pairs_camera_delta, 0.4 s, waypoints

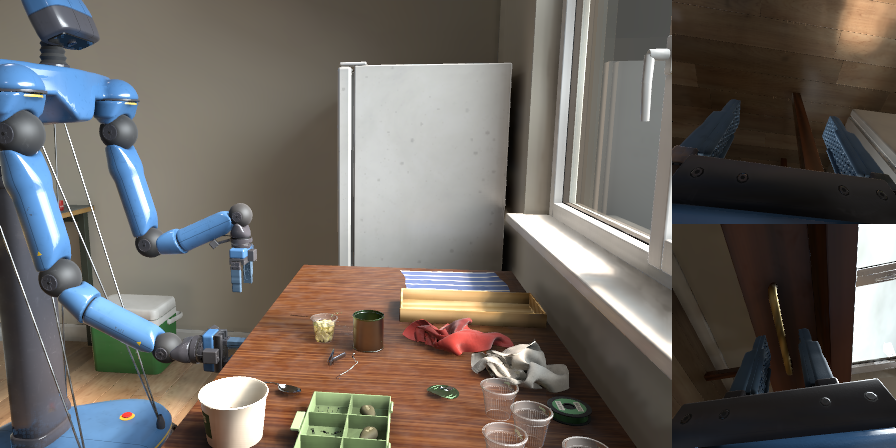R -201 315 1352, 99 2 -13, 0 -99 -17, 34. L -300 192 1773, 0 99 17, 17 -17 97, 94. Base. Camera 1215, 0 -99 -17

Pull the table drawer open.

R: position x=+31 y=+2 z=-6 rotation rx=-0.6 ry=-0.1 rz=+0.9 | L: position x=+0 y=+0 z=+0 | base forward=+1 left=+0 turn_left=+0.0
